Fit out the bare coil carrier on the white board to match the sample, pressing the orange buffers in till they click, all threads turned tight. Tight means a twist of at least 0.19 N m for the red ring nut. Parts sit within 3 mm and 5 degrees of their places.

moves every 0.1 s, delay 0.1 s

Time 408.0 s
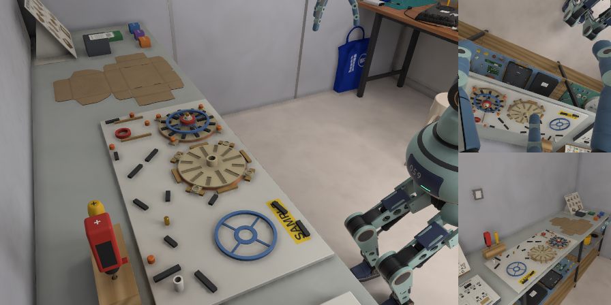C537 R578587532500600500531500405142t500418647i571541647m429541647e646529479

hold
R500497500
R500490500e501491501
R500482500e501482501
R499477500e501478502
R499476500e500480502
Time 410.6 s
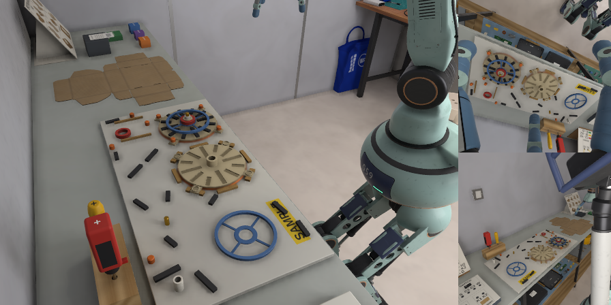C537 R528572515500600500532500405142t500418647i571541647m429541647e601514464

B542501500
B532501500
B520500500
B508500500
hold
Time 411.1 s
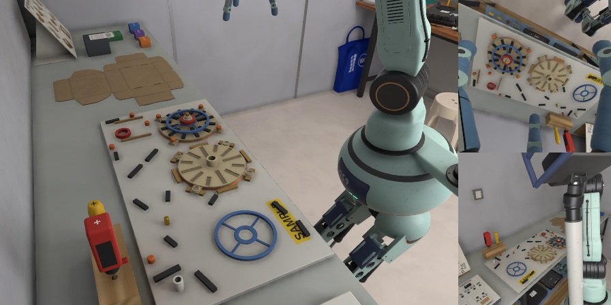C537 R510572509501600500532500405142t500418647i571541647m429541647e581514457

hold
hold
hold
hold
hold
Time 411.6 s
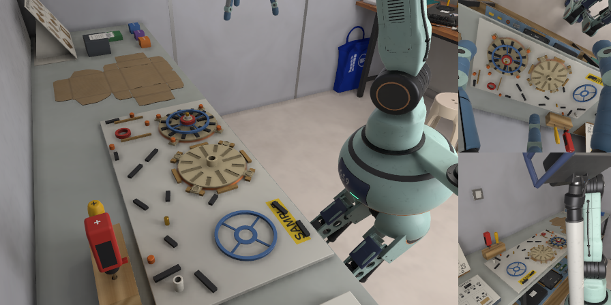C537 R511572509500600500531500405142t500418647i571541647m429541647e581514457

hold
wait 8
R495500495500498500500t500505500i495497500m505497500
R488500490500496500500t500512500i490494500m510494500
R483500486500494500500i490494500m510494500
R479501482500493500500t500509499i491495499m509495499
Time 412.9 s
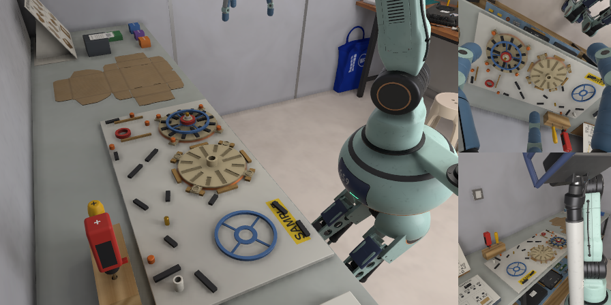C537 R508572507500600500535500406130t500426647i563536647m437536647e580514457

R473503477500493500500t500506500i491495500m509495500
R469504473499493500500t500506500i490495500m510495500
R465506470499492501500t500506500i490494500m510494500
R463509469500492501500t500507500i490494500m510494500
R462511468500493501500t500507500i490494500m510494500
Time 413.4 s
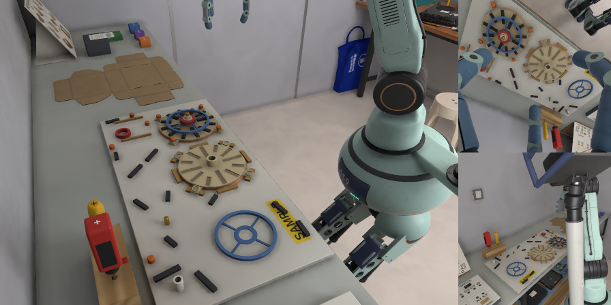C537 R491574493500600500548500412102t500437647i549529647m451529647e572517458

R463513469499493500500t500508500i490494499m510494499
R463516469499493500500t500508500i490494496m510494496
R464518470499493501500t500509500i490494491m510494491
R465521470500493501500t500509500i488493487m512493487
R466523471500492501500t500511497i490494490m510494490
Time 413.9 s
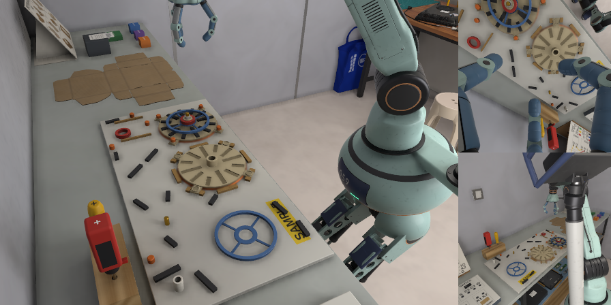C537 R471583476501600500560500420069t500450647i533519641m467519641e557525458

R467525472499492501500t500512492i490495494m510495494
R468528473499493501500t500512489i492496498m508496498
R469531474500493501500t500512489i495497499m505497499
R470532475500493501500t500510493i497498500m503498500
R472534477499493501500t500508497
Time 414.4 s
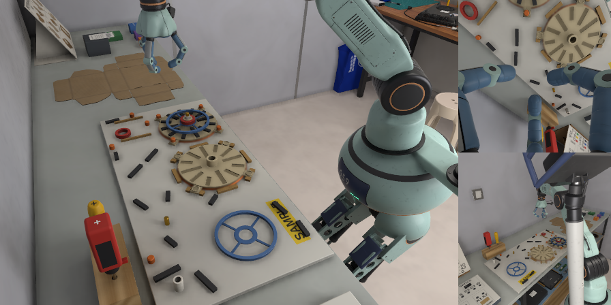C537 R453598461501600501571500429037t500468635i521512633m479512633e541537455

R474537478499492501500t500506499
R476539479500492501500t500503501
R477541481500493500500t500498500i493496496m507496496
R480543484500493500500t500502500i500500499m500500499
R482546485499492501500i501500500m499500500
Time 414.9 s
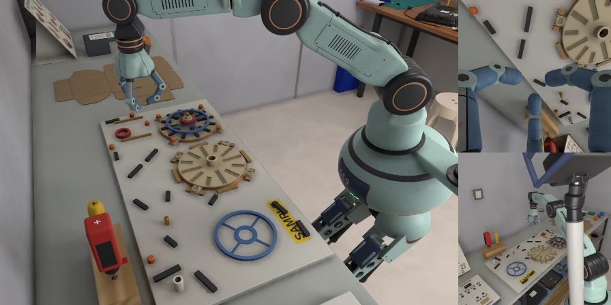C537 R440619450501600500580500440028t500474633i517510631m483510631e527555451

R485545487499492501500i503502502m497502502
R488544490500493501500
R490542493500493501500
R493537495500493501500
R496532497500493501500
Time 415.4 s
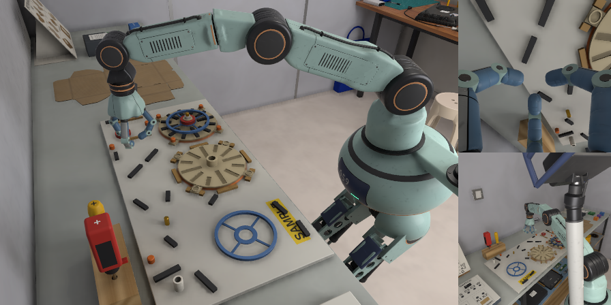C537 R433643445500600500588500452030t500477633i520512633m480512633e520570448

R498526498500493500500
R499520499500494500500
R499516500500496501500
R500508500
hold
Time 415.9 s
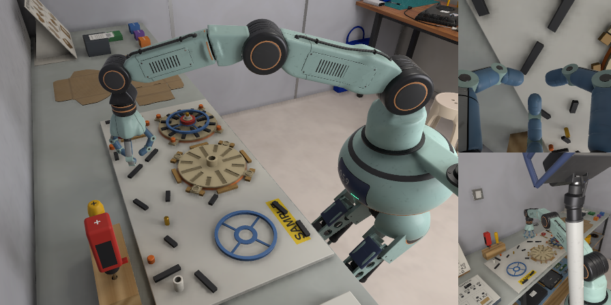C537 R432655444500600500592500461030t500477633i520512633m480512633e518576447

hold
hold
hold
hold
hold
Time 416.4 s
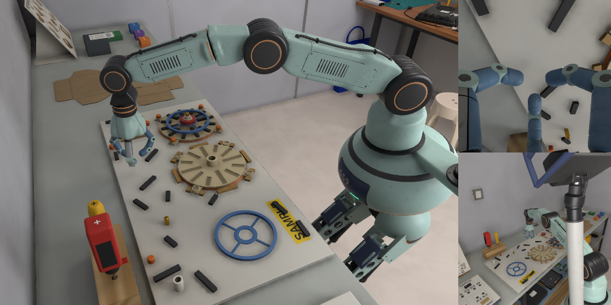C537 R432654444499600500592501461030t500477633i520512633m480512633e518576447

R506499494500502499500
R513498487500504499500
R518498481500505500500
R520499479500506500500
R518500481500506500500
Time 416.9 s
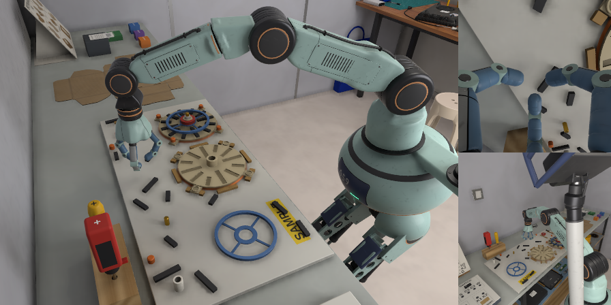C537 R438654438500600500590500456030t500477633i520512633m480512633e520569444

R514500485500504500500
R507500492
hold
R500500500
hold
R501501500
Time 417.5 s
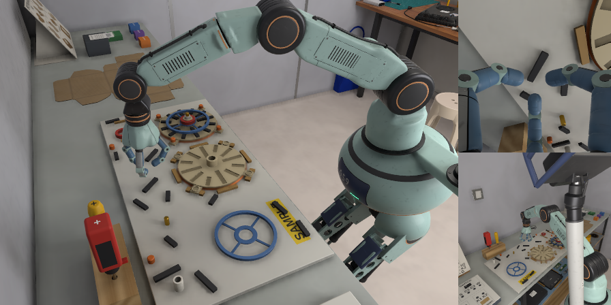C537 R442654433500600500587500451030t500477633i520512633m480512633e524562441

R502507498500498500500
R504514496500496500500
R505519495500496500500
R505521495500496499500
R502519497500497500500
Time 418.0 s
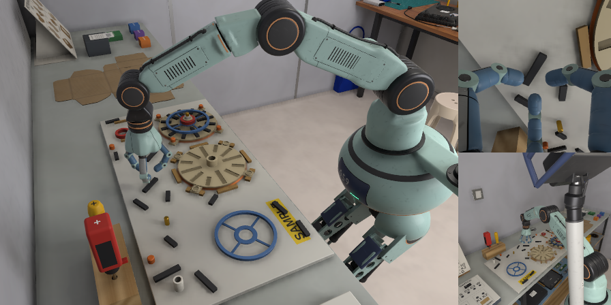C537 R444659431500600500589500455030t500477633i520512633m480512633e524563440

R501517499
R500513500
R500508501
R500505501
R500503500
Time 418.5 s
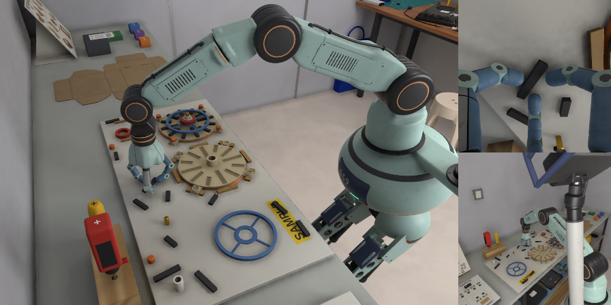C537 R445667431500600500591500458030t500477633i520512633m480512633e522566440

hold
hold
hold
R500501500
hold
R500501500
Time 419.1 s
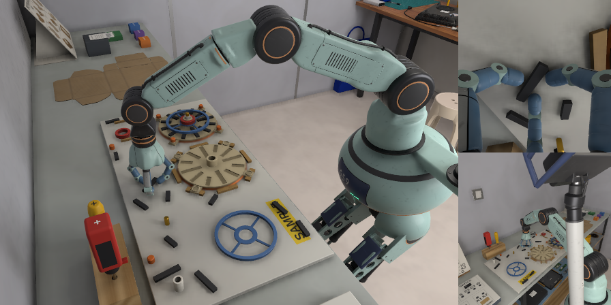C537 R445668430500600500591500457030t500477633i520512633m480512633e522567440

hold
hold
R500501500
R500502500
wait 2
R501501499
Rt500505500i496497500m504497500
hold
R500501499t500505500m504497500
Rt500504500i496498500m504498500
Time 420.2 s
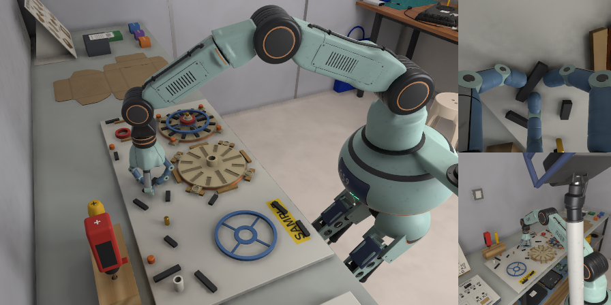C537 R445668430500600500591500457022t500481633i517510633m483509633e522567440

Rt500504500i496498500m504498500
Rt500499499i499500499m501499499
Rt500501498i497498497m503498497
hold
Rt500503499i497498499m503498499
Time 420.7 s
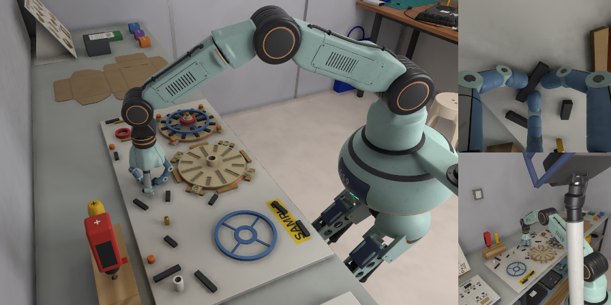C537 R445669430500600500591500457017t500482632i514508631m486508632e522567440

Ri499498500
hold
hold
R502491501499506499500i499498499m501498499
R505483503497512499500i498498499m502498499
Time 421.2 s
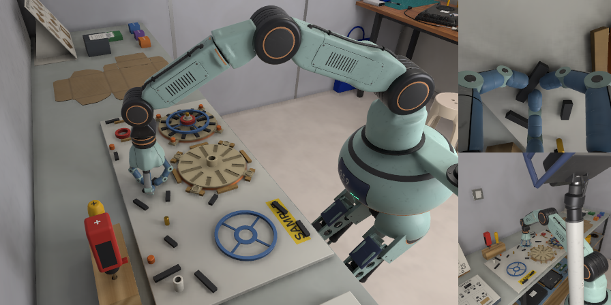C537 R445668430500600500590500456015t500483632i513508632m487508632e522567440

R514479507497518500500
R525479512496521500500
R535484517496523501500
R540490520496524501500
R539496518496523500500
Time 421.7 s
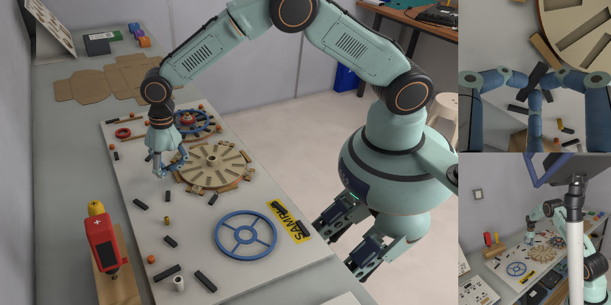C537 R457659436498600493568497427015t500483632i513508632m488508632e530551444

R533500515496522500500
R524504512497517501500
R516506508499511500500
R507505504500506500500
hold
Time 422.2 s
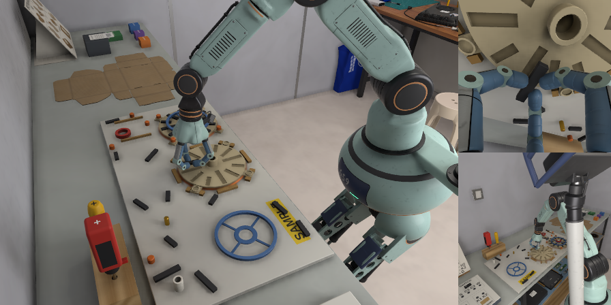C537 R471660442493599490542493410015t500483632i513508632m488508632e539539448

R500500500500500499500
hold
hold
R501504502499500501500
R502508503
